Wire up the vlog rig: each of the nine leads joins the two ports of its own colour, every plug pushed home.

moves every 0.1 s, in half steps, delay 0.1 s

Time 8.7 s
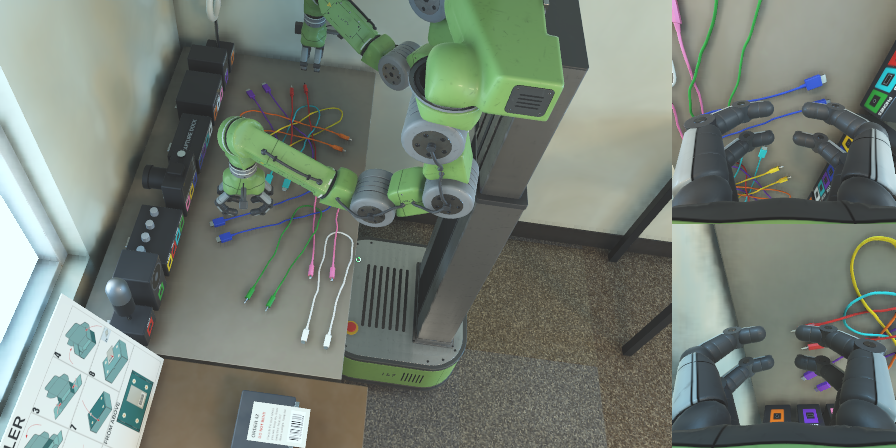C555 R504817607500600500488500401027t518476631i518519630m482519630r482481630e560768556 L468809471500600500401500484025t518524631i518483631m482483631r482517631e540769453

Rt500507497i500489495m500489495r500511495 L502498495500438500500t500495500
R502500499t500500499i500499500m500499500r500501500 L502500495500438500500t500499499i500503499m500503499r500497499
Rt500501501i500503501m500503501r500497501 L500498496500438500500t500496497i500509496m500509496r500491496
Ri500506503m500506503r500494503 L499498498500440500500t500499499i500502499m500502499r500498499
L499500498500440500500t500499501i500498501m500498501r500502501
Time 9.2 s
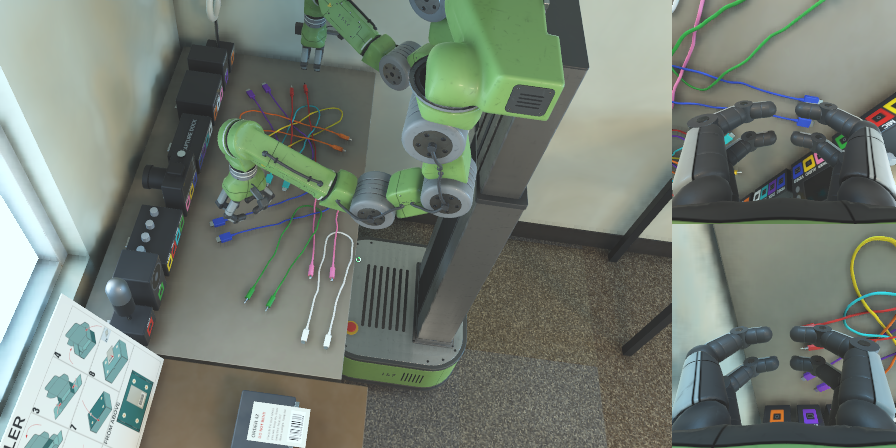C555 R504816607500600500488500401020t518481630i518516630m482516630r482484630e560768556 L468809470500600500425500434013t518517629i518488629m482488629r482512629e539771453

L499498498500438500500i500495502m500495502
L499498498500438500500
L497500499500440500500
L496504500500440500500
L494508501500438500500
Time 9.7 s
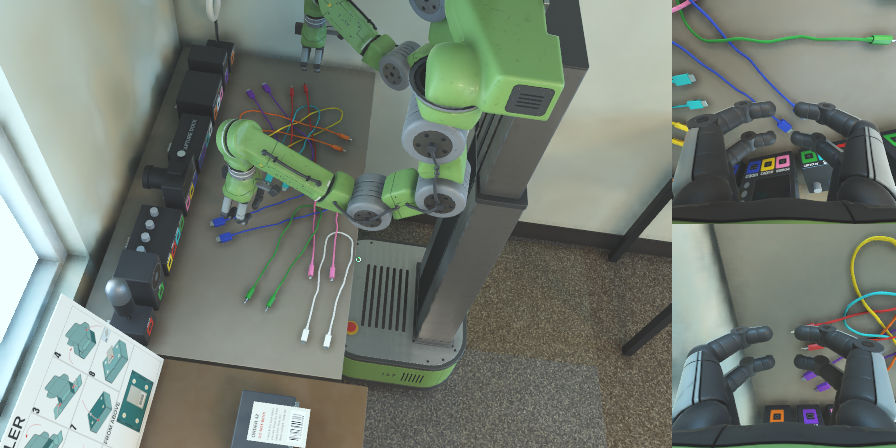C555 R504816607500600500488500401021t518482631i518518631m482518631r482482631e560768556 L467809470500600500464500407017t518517631i518484630m482484630r482516630e538773453

L494512501500438500500
L494518501500440500500
L494526501500442500500
L493534499501452502500
L493538499501462502500
